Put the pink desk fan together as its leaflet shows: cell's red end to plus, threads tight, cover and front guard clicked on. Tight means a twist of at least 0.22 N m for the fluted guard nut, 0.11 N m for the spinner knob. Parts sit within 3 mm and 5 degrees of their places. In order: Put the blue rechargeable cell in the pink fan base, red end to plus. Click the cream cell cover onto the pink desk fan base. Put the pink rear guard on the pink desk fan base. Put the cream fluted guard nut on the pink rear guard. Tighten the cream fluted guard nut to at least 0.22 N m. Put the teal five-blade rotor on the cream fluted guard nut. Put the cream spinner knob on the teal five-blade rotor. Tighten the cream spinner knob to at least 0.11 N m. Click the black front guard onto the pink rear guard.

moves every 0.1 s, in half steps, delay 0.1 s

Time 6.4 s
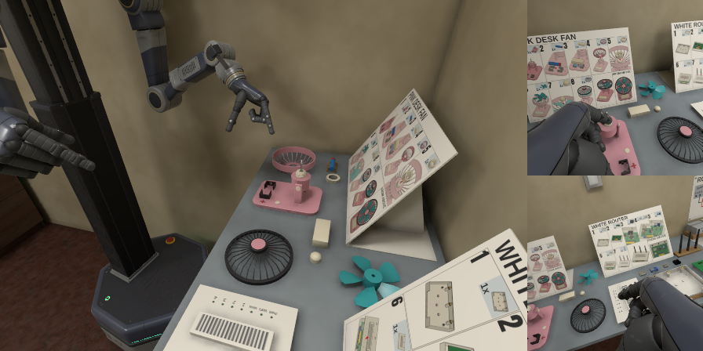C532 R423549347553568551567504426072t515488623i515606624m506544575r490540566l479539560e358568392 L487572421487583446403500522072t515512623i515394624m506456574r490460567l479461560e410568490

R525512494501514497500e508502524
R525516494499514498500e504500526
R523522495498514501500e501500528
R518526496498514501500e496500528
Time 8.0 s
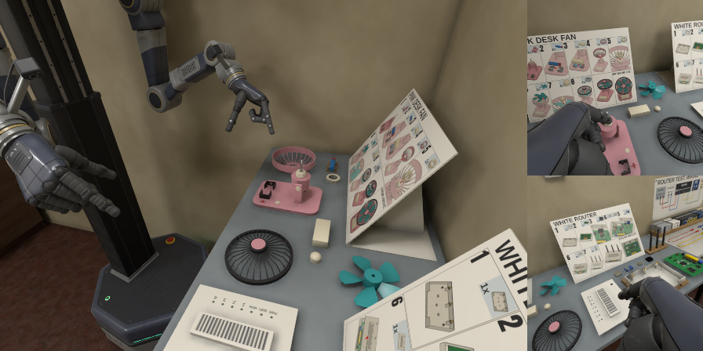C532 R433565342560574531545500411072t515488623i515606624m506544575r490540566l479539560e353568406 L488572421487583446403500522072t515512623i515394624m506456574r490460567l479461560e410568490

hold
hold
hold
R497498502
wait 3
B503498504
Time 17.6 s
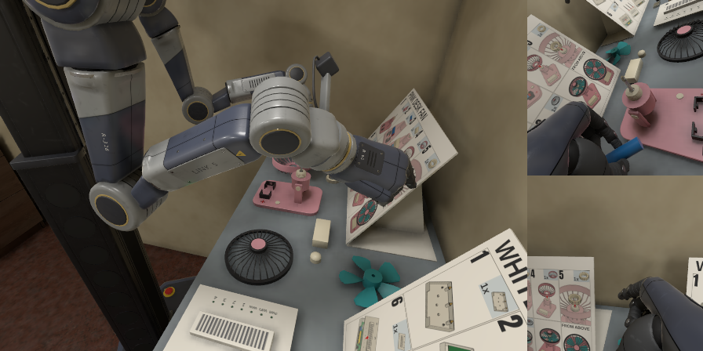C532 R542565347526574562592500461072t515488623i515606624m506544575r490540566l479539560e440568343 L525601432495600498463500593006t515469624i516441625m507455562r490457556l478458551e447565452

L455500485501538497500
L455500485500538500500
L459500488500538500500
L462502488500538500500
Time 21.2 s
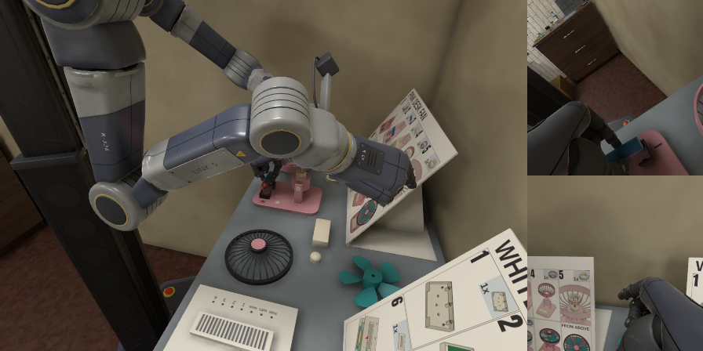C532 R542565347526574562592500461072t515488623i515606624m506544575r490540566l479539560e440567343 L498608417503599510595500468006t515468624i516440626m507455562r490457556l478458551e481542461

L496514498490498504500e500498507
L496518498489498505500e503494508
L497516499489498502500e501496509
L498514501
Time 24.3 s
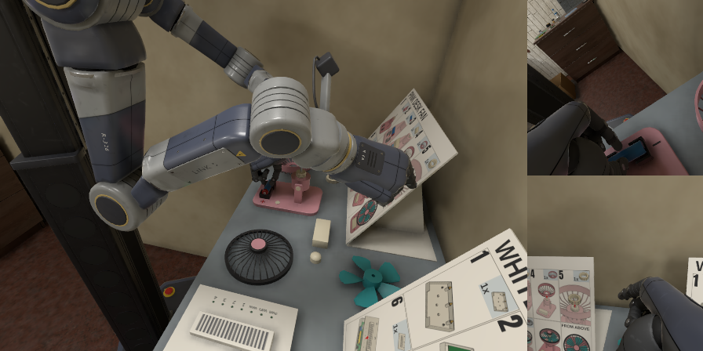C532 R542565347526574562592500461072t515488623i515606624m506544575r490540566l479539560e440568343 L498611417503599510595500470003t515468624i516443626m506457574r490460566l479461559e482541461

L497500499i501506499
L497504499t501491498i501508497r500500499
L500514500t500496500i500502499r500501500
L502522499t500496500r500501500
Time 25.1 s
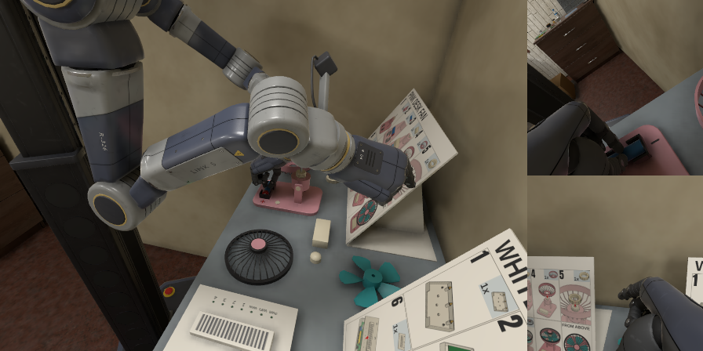C532 R542564347526574562592500461072t515488623i515606624m506544575r490540566l479539560e440567343 L498614417503599511595501470000t516463623i516446626m506457574r490460566l479461559e482542459

Lm500500497r500500497l500500498
Ll500500498
L502506499t500499500i501505499m500500499l500500499
L498486501t500501500i500501500m500500501r500500501l500500501
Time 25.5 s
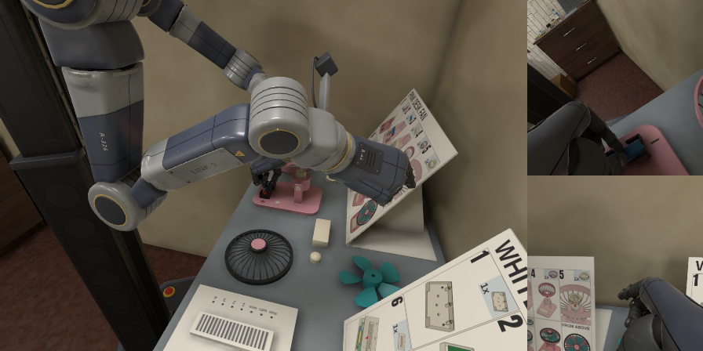C532 R542565347526574562592500461072t515488623i515606624m506544575r490540566l479539560e440568343 L498614417503599510595500470000t516461623i516445626m506457571r490460563l479461557e482542459

L499476510t500502500i500499499e507486519
L504482526t500504501i499496500e513474525
L505494527t500504501i499492500m500500502r500500501l500500501e510480520
L502498515r500500502e504490510
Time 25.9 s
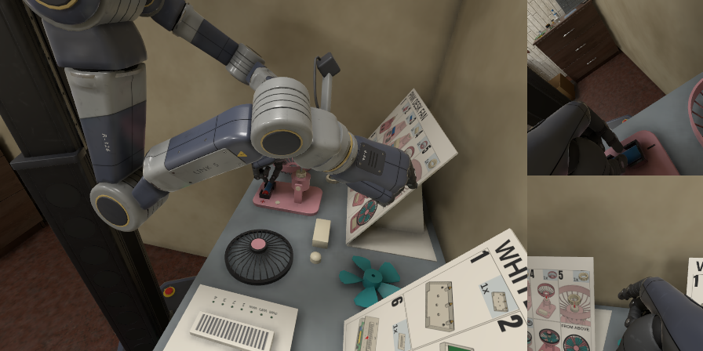C532 R542565347526574562592500461072t515488623i515606624m506544575r490540566l479539560e440568343 L499611421503599510595500470000t515465624i516443626m506456572r490460564l478461558e484538464

L498500504l500500501
Lt500501501m500500501
L498500501t500496501i501505500
hold
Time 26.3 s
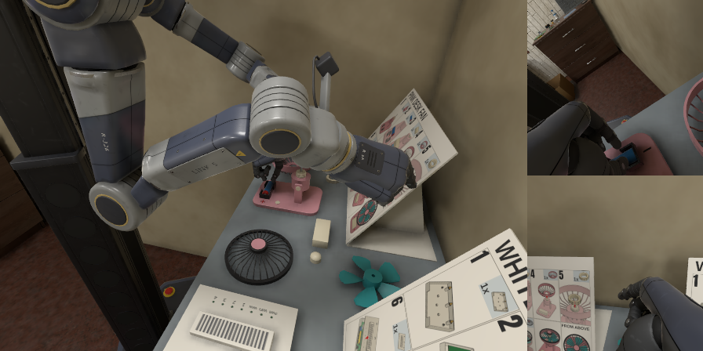C532 R542565347526574562592500461072t515488623i515606624m506544575r490540566l479539560e440568343 L499611421503599510595500470003t515466625i516440626m506456574r490460566l478461559e484538464

Lt500494500i501506500
Lt499494500i500505500
L500504500t499495500i500505500
L500514500t500493498i501508498m500500499
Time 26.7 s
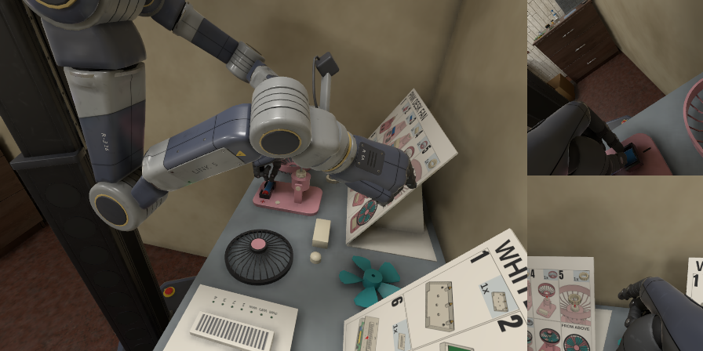C532 R542565347526574562592500461072t515488623i515606624m506544575r490540566l479539560e440568343 L499612421503599510595500470000t515459625i516446626m506456574r490460566l478461559e484538464

L500522500t502483493i503517493m500500497r500500497l501500498
L502524499t502485494i503515494
L501518497t501498499i500500501m500500497r500500497l501500497
Lt501495499i500503499m500500497r500499498l500499498
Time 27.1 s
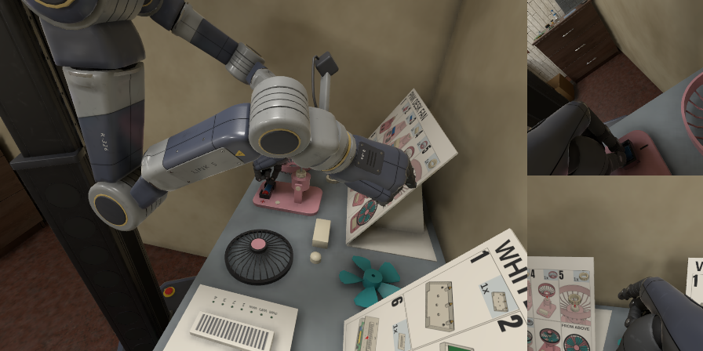C532 R542564347526574562592500461072t515488623i515606624m506544575r490540566l479539560e440567343 L499614421503599510595500470000t515459624i518449626m506456571r490460563l479461557e484539462

L500518500t501486496i501513495m500500497r500499498
Lt501483495i502515494r499499498l500499499
Lt502482494i503516493m500500498l500500499
L497512499t502485495i503513495m500500499r500500499
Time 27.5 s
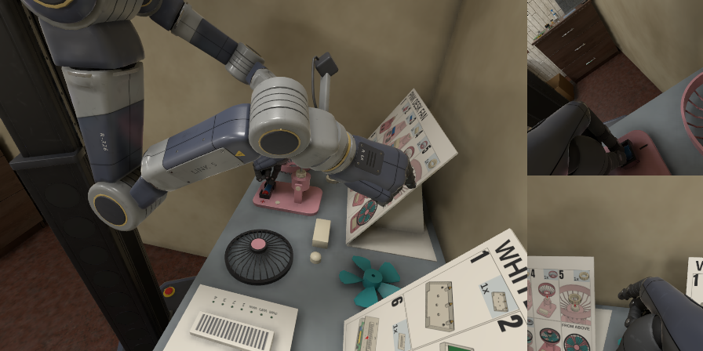C532 R542565347526574562592500461072t515488623i515606624m506544575r490540566l479539560e440568343 L500614421503599511595500470000t515458625i517449625m506456568r490459561l479460555e484539462

L496498500t501495498i501503498m500500502r500500502l500501501
L494492501t500506499i498491500m500500506l500501504
Lt500510500i497489500m500500506r500500502
L496496500t500510500i498491500r500500502
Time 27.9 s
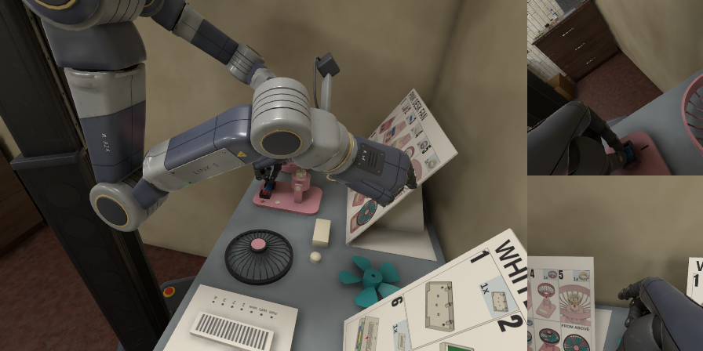C532 R543565347526574562592500461072t515488623i515606624m506544575r490540566l479539560e440568343 L499613421503599510595500470000t515463624i516442625m506456573r490459563l478461558e483539464

Lr500500502l501500501
Lr500500502l501500501
L498494501
L498484501r500501501
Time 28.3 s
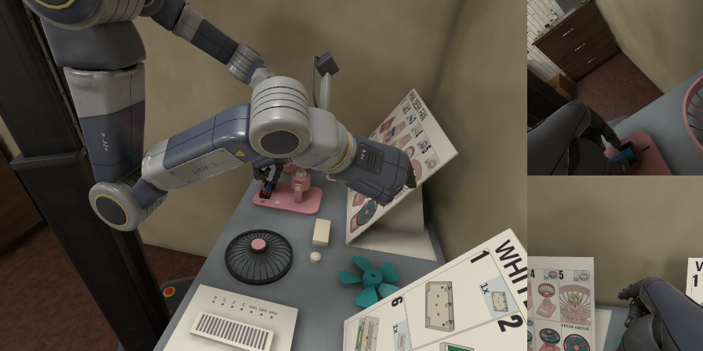C532 R542565347526574562592500461072t515488623i515606624m506544575r490540566l479539560e440568343 L499612421503599510595500470007t515469624i516438625m506456574r490459565l479461560e483539464

L497472499500498500500r500501501e508486509
L496464498500492500500e514474515
L493464497500482500500t500508500i499491500e511478517
L489466493503470501500t500516500i499483500e502488518
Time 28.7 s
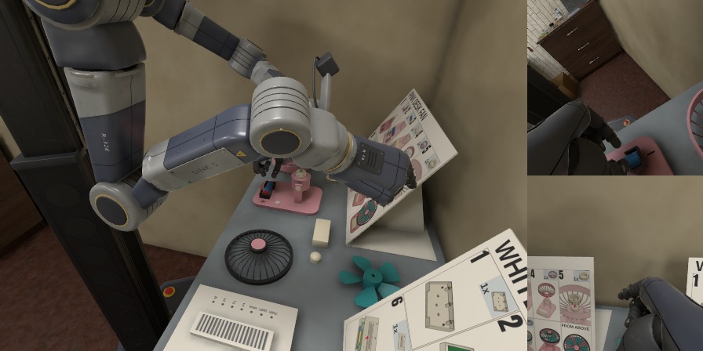C532 R542565347526574562592500461072t515488623i515606624m506544575r490540566l479539560e440568343 L498606421503599510597500476009t515471625i515436625m506456574r490460566l479461560e485535467

L485470491504464500500t500517500i500483500e502486518
L484476486504462500500i500489500e501488516
L486480485504462500500e496498512
L489484483503462501500e490508511
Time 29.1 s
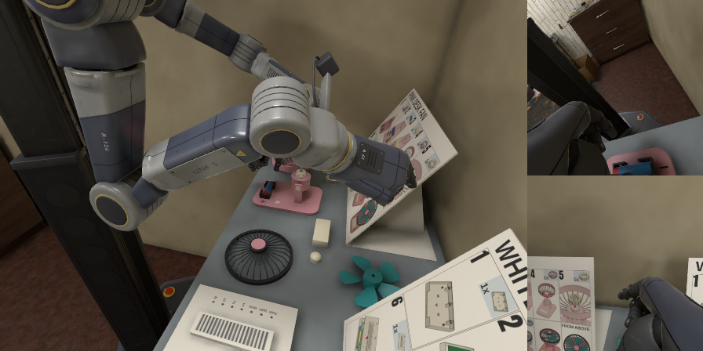C532 R542565347526574562592500461072t515488623i515606624m506544575r490540566l479539560e440568343 L495600418500599514600500504034t515487625i515419625m506456574r490460566l479461560e485533471

L494488483503462501500e489510509
L496490482504462502500e490510506
L497492480503462501500e490510506
L500494481503462501500
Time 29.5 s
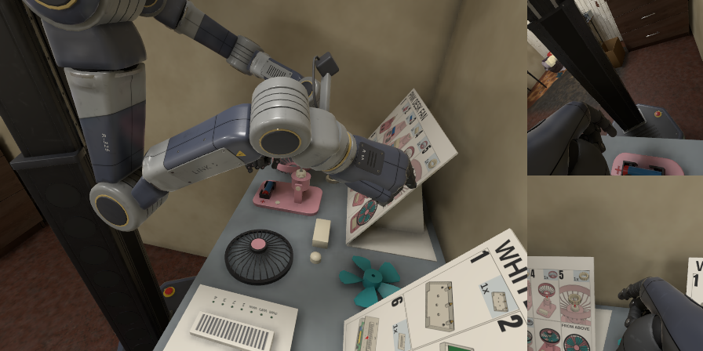C532 R542565347526574562592500461072t515488623i515606624m506544575r490540566l479539560e440568343 L495598414494599516594500533035t515487625i515419625m506456574r490460566l479461560e483535473

L502494480503462501500
L503496482503462501500
L503498482503462501500
L504498481501462502500
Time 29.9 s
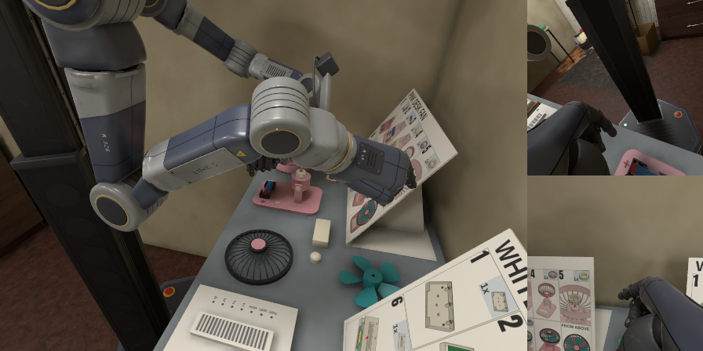C532 R542565347526574562592500461072t515488623i515606624m506544575r490540566l479539560e440568343 L495597410489598516581500559035t515487625i515419625m506456574r490460566l479461560e479538474

L508498479501462502500
L511500479501462502500
L512500478501464502500
L514500477501464502500
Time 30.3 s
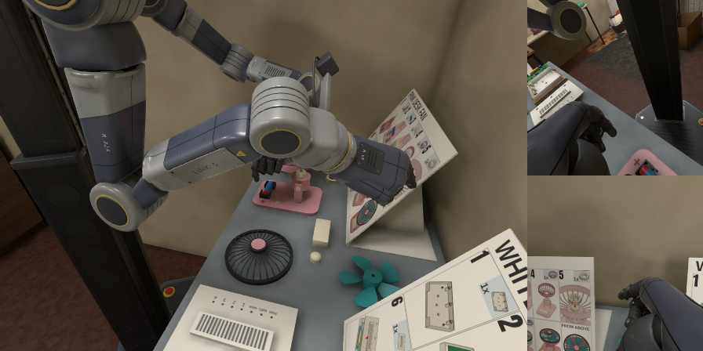C532 R542565347526574562592500461072t515488623i515606624m506544575r490540566l479539560e440568343 L498597405483598513561500580035t515487625i515419625m506456574r490460566l479461560e476541475

L517500478502462503500
L517500478501462502500
L520500478501462502500
L520498478501462502500
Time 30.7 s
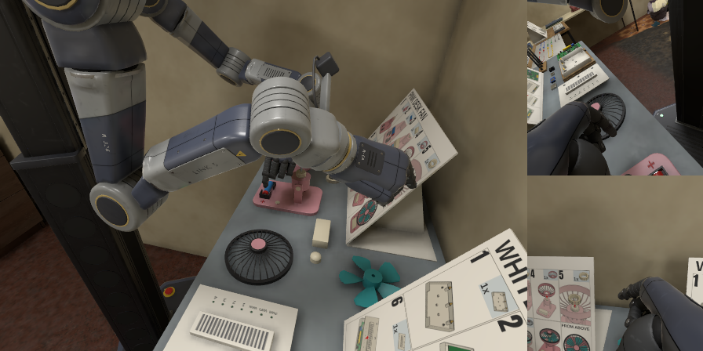C532 R542565347526574562592500461072t515488623i515606624m506544575r490540566l479539560e440568343 L502597399477597508535500594035t515487625i515419625m506456574r490460566l479461560e474544474

L518498479501462502500
L519500481501462502500
L520500483499462503500
L518500484499462503500e486508504
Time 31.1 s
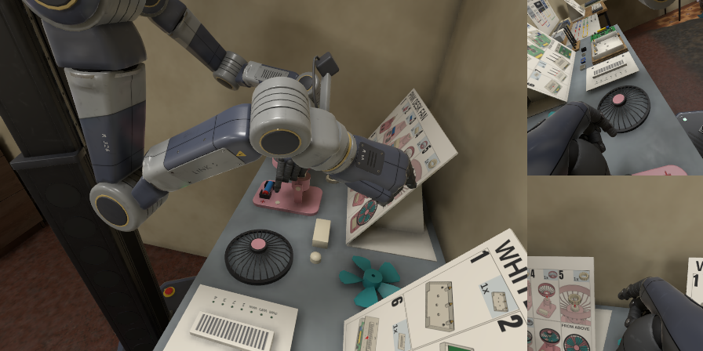C532 R542565347526574562592500461072t515488623i515606624m506544575r490540566l479539560e440568343 L506597395473596502507500600035t515487625i515419625m506456574r490460566l479461560e471546474

L518502484499462503500e487506506
L517502485499462503500
L518504487499462503500
L519504486499462503500
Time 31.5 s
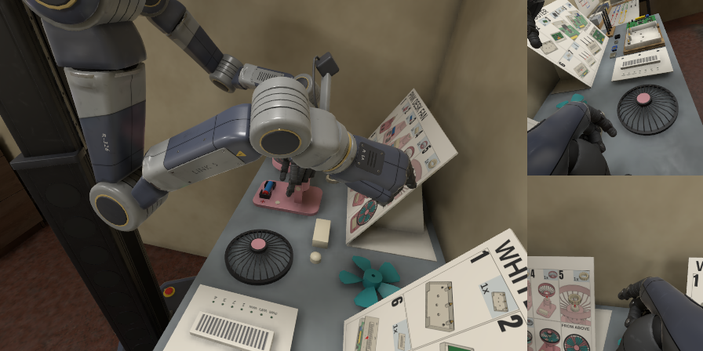C532 R542565347526574562592500461072t515488623i515606624m506544575r490540566l479539560e440568343 L511598391472596493477500597035t515487625i515419625m506456574r490460566l479461560e467548475

L519504486499464503500
L519506486498464501500
L518506487498462501500
L517506489498462501500
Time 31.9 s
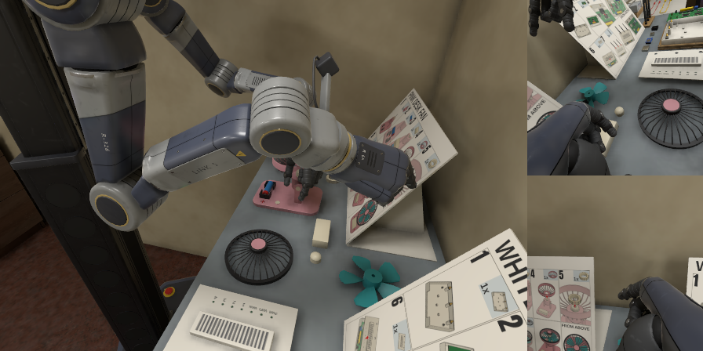C532 R542565347526574562592500461072t515488623i515606624m506544575r490540566l479539560e440568343 L515599388473595484451500587035t515487625i515419625m506456574r490460566l479461560e463552474

L520506490498462501500
L521508492497462502500e487510494
L521508492497462502500e486510492
L522510493498462501500
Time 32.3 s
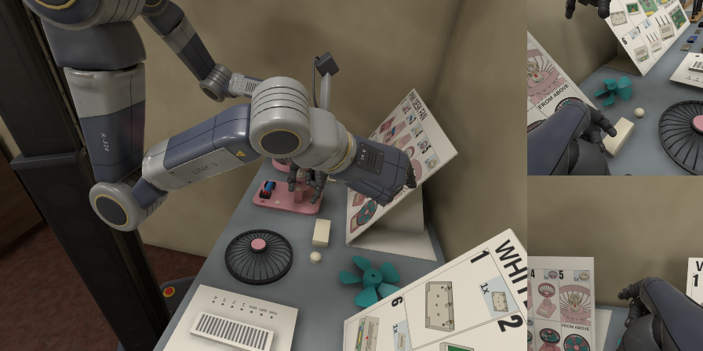C532 R542565347526574562592500461072t515488623i515606624m506544575r490540566l479539560e440568343 L520601385476594475428500569035t515487625i515419625m506456574r490460566l479461560e460554472

L523510495498462501500
L521510496498462501500
L520510497498462501500
L518510498498462501500
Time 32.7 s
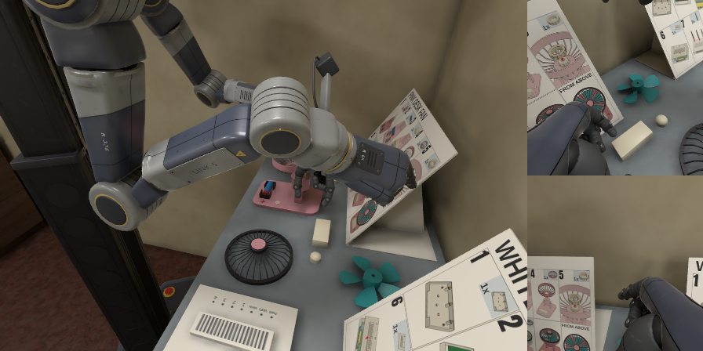C532 R542565347526574562592500461072t515488623i515606624m506544575r490540566l479539560e440568343 L526603384483593468411500546035t515487625i515419625m506456574r490460566l479461560e455558468

L513508499498468501500
L508506497497478499500
L506504499499488498500
hold
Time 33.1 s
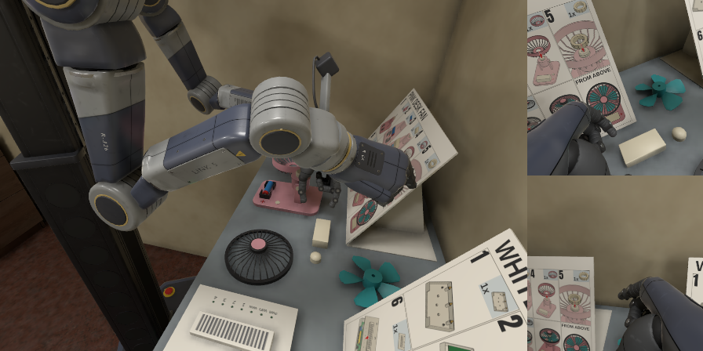C532 R542565347526574562592500461072t515488623i515606624m506544575r490540566l479539560e440568343 L529605383489593464404500529035t515487625i515419625m506456574r490460566l479461560e452561464

hold
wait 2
Le487510482
Le478516469
L497500499e477516467
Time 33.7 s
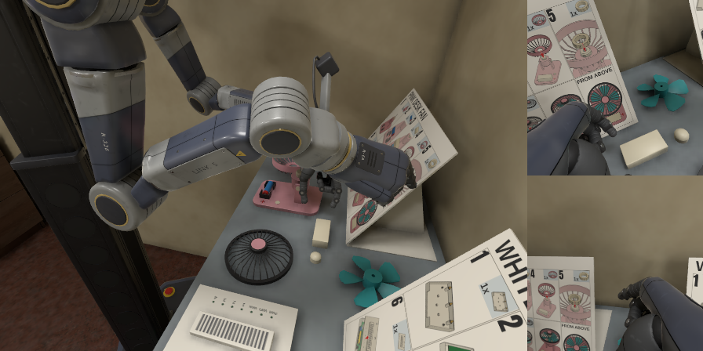C532 R542565347526574562592500461072t515488623i515606624m506544575r490540566l479539560e440568343 L529605383489593464404500529035t515487625i515419625m506456574r490460566l479461560e449563460

Le481512469
Le482510471
Le484508475
hold
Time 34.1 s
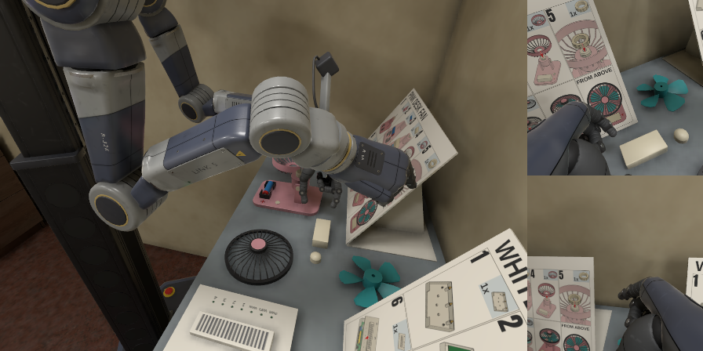C532 R542565347526574562592500461072t515488623i515606624m506544575r490540566l479539560e440568343 L529605383489593464404500529035t515487625i515419625m506456574r490460566l479461560e445565454

hold
hold
L500506493
L501514483
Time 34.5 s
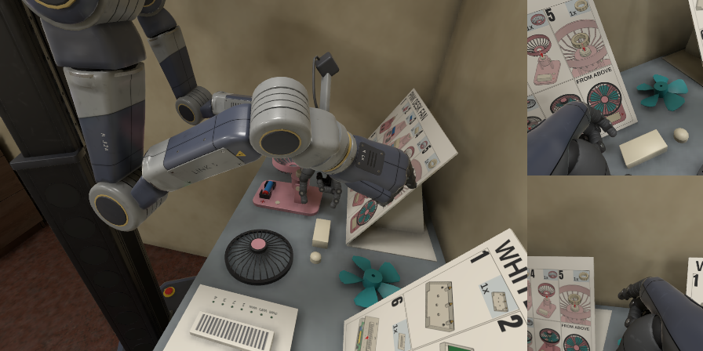C532 R542565347526574562592500461072t515488623i515606624m506544575r490540566l479539560e440568343 L529605383489593464404500529035t515487625i515419625m506456574r490460566l479461560e445565454

L503526467
L505534459
L504538462
L503536470
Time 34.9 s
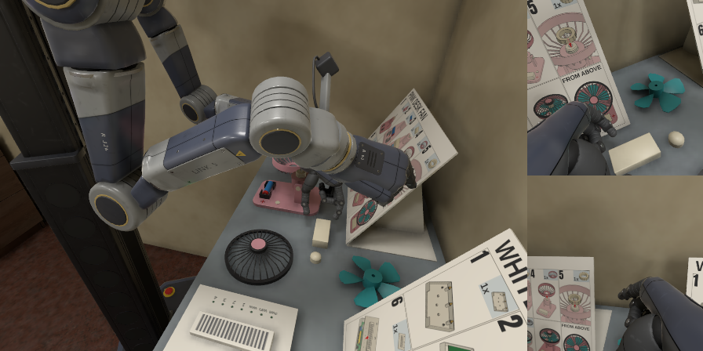C532 R542565347526574562592500461072t515488623i515606624m506544575r490540566l479539560e440568343 L530612376489593464404500529035t515487625i515419625m506456574r490460566l479461560e451564452

L499532484
L498526497t500494500i500504500
L498516501i500505500
L498510501t500494500i500505500
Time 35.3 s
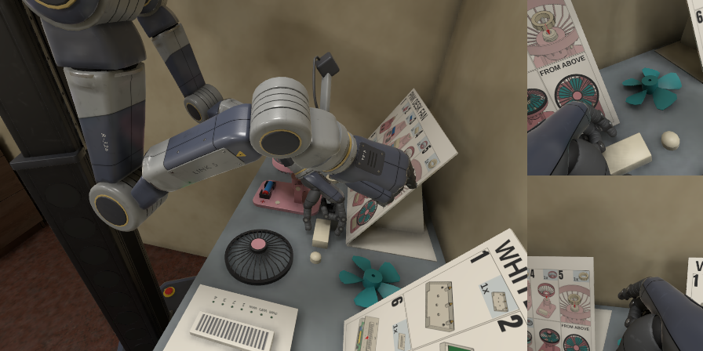C532 R542565347526574562592500461072t515488623i515606624m506544575r490540566l479539560e440568343 L531618373489593464404500529031t515485625i515421625m506456574r490460566l479461560e452564451

Lt500496500i500505500
Lt500496500i500505500
Lt500496500i500505500
Lt500496500i500505500
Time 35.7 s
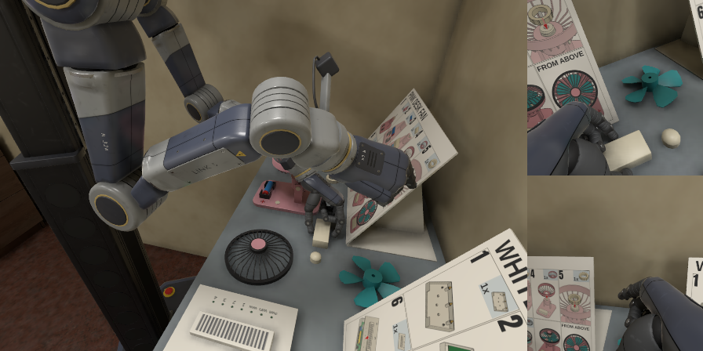C532 R542565347526574562592500461072t515488623i515606624m506544575r490540566l479539560e440568343 L531619373489593464404500529023t515479625i515427625m506456574r490460566l479461560e452564451

Lt500495500i500505500
Lt500499500i500501500
Lt501483495i502517495m500500499r500500499l500500499
Lt503468489i505531488m500500497r500500497l500500497
Lt505460482i507539481
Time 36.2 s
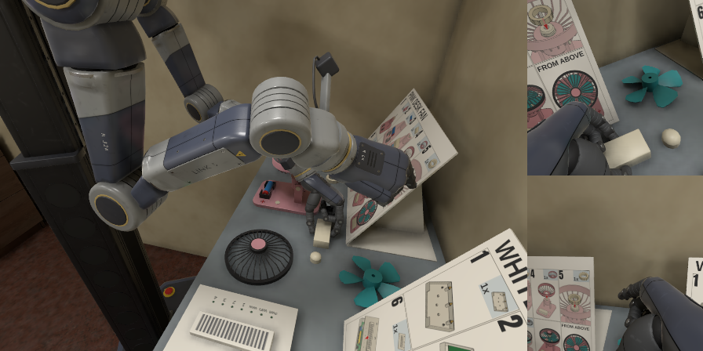C532 R542565347526574562592500461072t515488623i515606624m506544575r490540566l479539560e440568343 L531619373489593464404500529017t515476624i515430625m506456573r490460565l479461559e452564451

Li505539482m500500497r500500497l501499497
Lt506461483m500500497r500500497
Li506539482m500500497l501499498
L498496501m500500497r500500497l500500498
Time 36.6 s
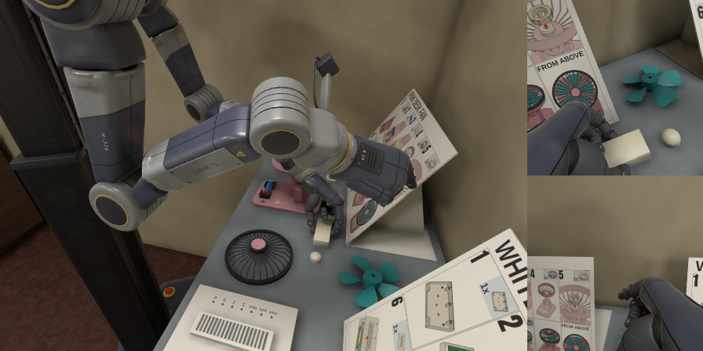C532 R542565347526574562592500461072t515488623i515606624m506544575r490540566l479539560e440568343 L531619373489593464404500529016t515474624i515431625m506456569r490460561l479460555e452564451

L496488500
L490474504m500500497r500499497l500500498
L479462508
L462450512m500500497l500499498
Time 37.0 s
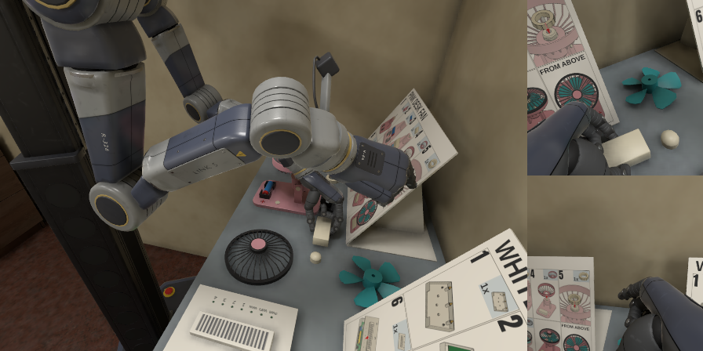C532 R542565347526574562592500461072t515488623i515606624m506544575r490540566l479539560e440568343 L529616373489593464404500529016t515474624i515431625m506456566r490459558l479460553e449564451

L446438515
L431432522m500499498r499499499
L422430525
L417430526
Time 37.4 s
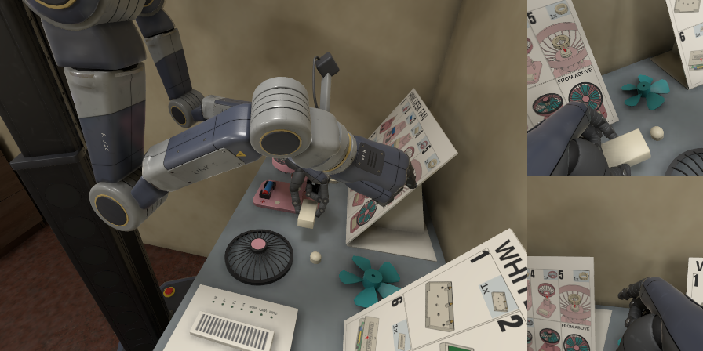C532 R542565347526574562592500461072t515488623i515606624m506544575r490540566l479539560e440568343 L517602377490593464404501529016t515474624i515431625m506456563r490459557l478459552e432568449

L417430526r500499499l500499499
L419436532499502503500
L419444541
L421458551
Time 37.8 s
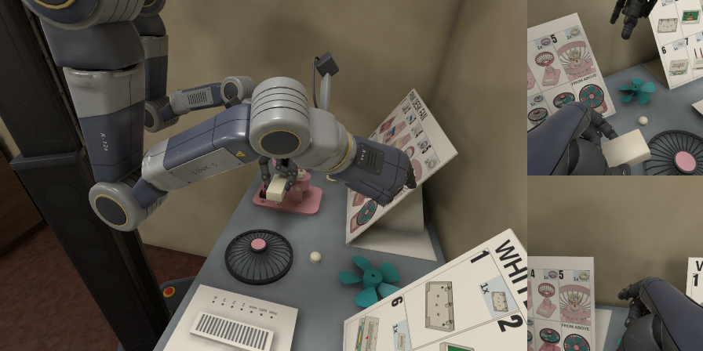C532 R542565347526574562592500461072t515488623i515606624m506544575r490540566l479539560e440568343 L500587384489592464404501529016t515474624i515431625m506455563r490458556l478458551e411566441

L424474564
L427486576
L430494584
L442506581
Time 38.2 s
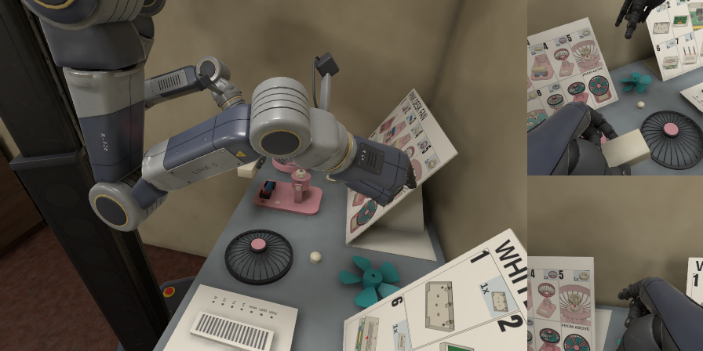C532 R542565347526574562592500461072t515488623i515606624m506544575r490540566l479539560e440568343 L484582399489592463404500529016t515474624i515431625m506455563r490458556l478458551e389557431

L458516573503504501500
L488530560
L518544543500502500500
L546558528
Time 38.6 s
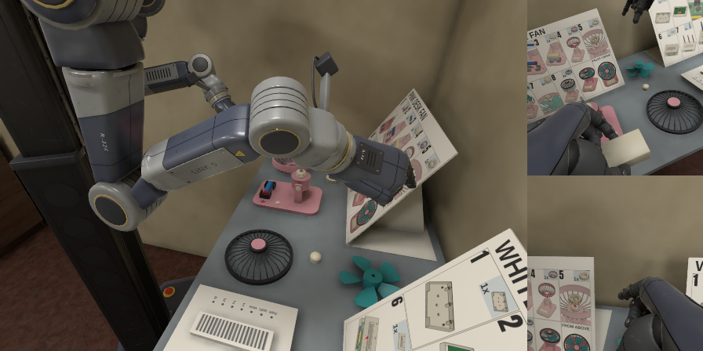C532 R542564347526574562592500461072t515488623i515606624m506544575r490540566l479539560e440568343 L478587414489593464405500531016t515474624i515431625m506455563r490458556l478458551e387554428

L564568516
L569568509
L563560506
L548546505
